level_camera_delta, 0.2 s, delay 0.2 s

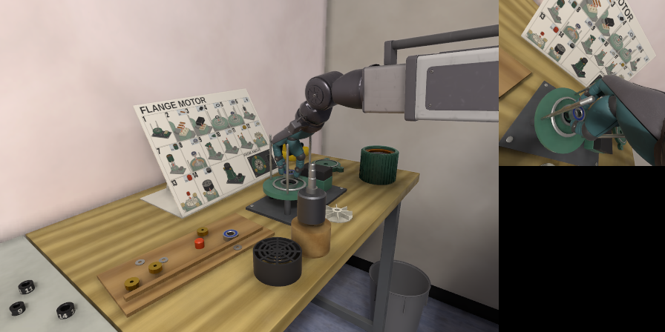R 88 275 749, 9 99 8, -65 0 76, 27, tips 15 24 122, 24 65 123, 6 66 122, -8 29 64, -17 31 57. Base. Camera 1194, -1 33 94, 100 4 0

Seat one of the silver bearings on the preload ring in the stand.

R499502500499500501485t502513497i499493499m500494498r500500499l501500501 B500500500
